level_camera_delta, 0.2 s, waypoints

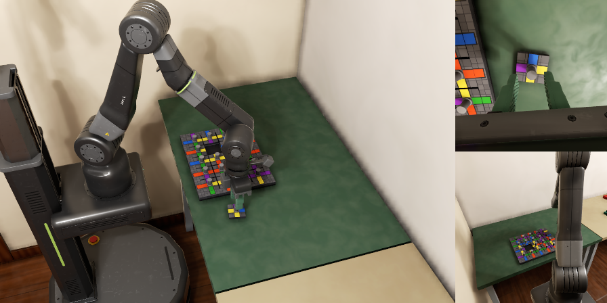R 28 1022 874, 0 100 0, 31 0 -95, 34. Base. Camera 1079, 0 69 73, 100 0 0

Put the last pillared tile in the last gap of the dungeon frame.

R501506500500500500494 B500500500
